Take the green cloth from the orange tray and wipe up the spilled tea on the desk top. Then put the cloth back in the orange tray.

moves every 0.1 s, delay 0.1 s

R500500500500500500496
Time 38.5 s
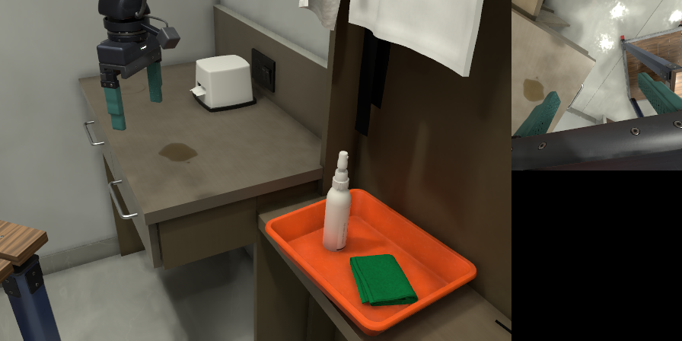C531 R448587439500600500467500406110e385444372

R506504497500499500500
R516510493500497500489
R531519487500495500500
R542527482500493500493
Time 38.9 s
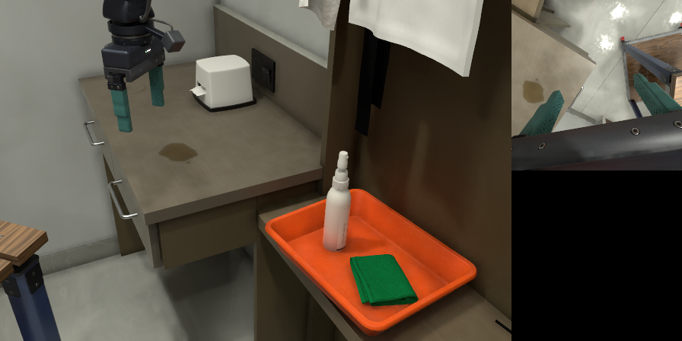C531 R453590438500600500469500405099e388445373

R550532479500491500500
R553534477500490500492
R554534477500490500500
R555533477500491500493
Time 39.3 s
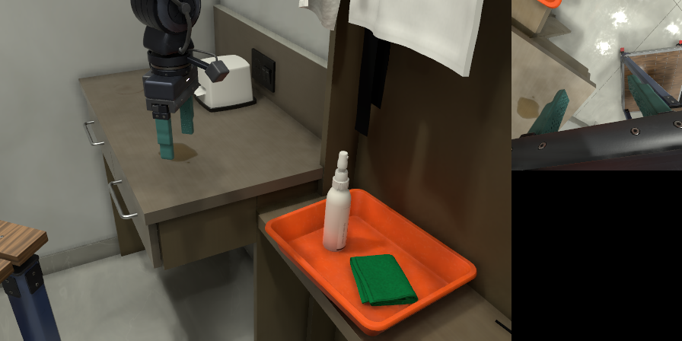C531 R468599431500600500478500402084e398450375

R554534477500491500500
R554534477500491499493
R554534477500490499500
R554534477500490499492
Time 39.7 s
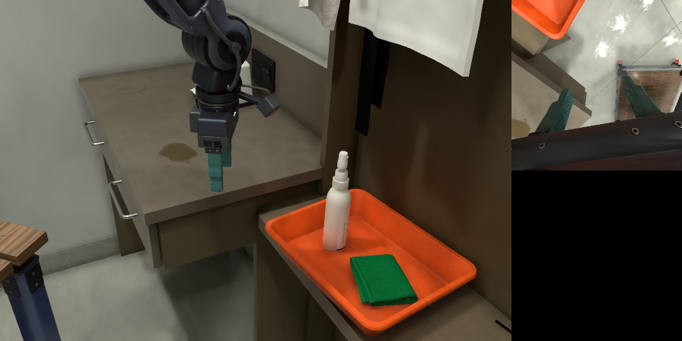C531 R486611423500600500489500401070e414459375

R554534477500490500500
R554534479500490500493
R556533481500490500500
R558532485500490499500
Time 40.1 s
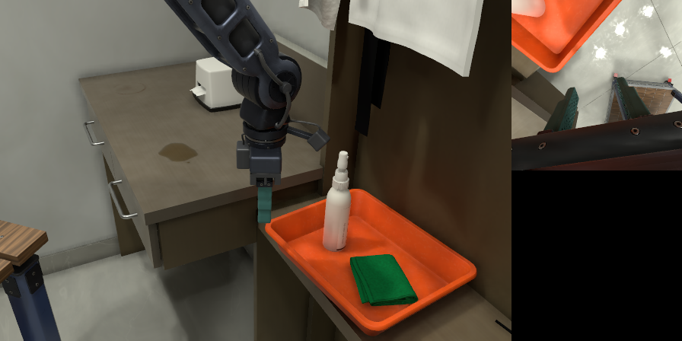C531 R504622416500600500501500400055e430469373

R560530489500493499500
R560528494
R561527498
R562525502
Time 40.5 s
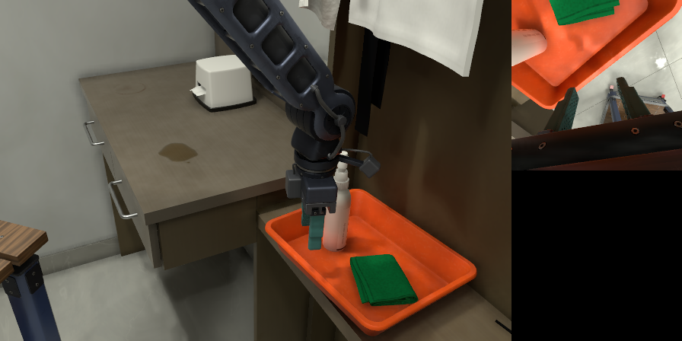C531 R527633412500600499508499400055e447487371

R563524507
R563522509501500500500
R555519509
R545515507
